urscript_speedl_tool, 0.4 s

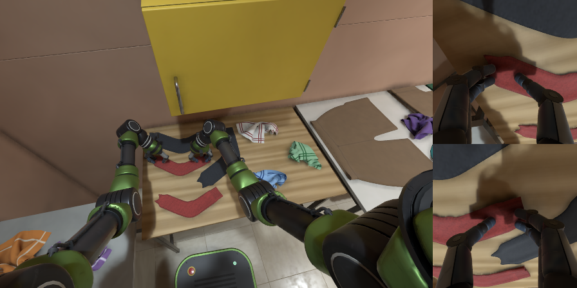R -76 824 488, 1 100 0, 97 0 24, 32, tips 0 -25 145, 12 24 146, -12 24 146. L -295 824 482, 0 100 0, 99 0 -16, 32, tips 0 25 145, 12 -24 147, -12 -24 146. Base. Head -9 54. Camera 1622, 0 82 58, 100 0 0

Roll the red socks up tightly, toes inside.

speedl(in_tool([-0.001, 0.001, 0.004, 0.00, 0.00, 0.00]), a=5) # right
rq_move(190) # right
set_thumb([0.000, 0.000, 0.000]) # right
set_index([0.000, 0.000, 0.000]) # right
set_middle([0.000, 0.000, 0.000]) # right
speedl(in_tool([0.000, 0.001, -0.002, 0.00, 0.00, 0.00]), a=5) # left
rq_move(191) # left
set_thumb([0.000, 0.000, 0.000]) # left
set_index([0.000, 0.000, 0.000]) # left
set_middle([0.000, 0.001, 0.002]) # left
set_base([0.000, 0.000, 0.000])
set_head([0.00, 0.00])
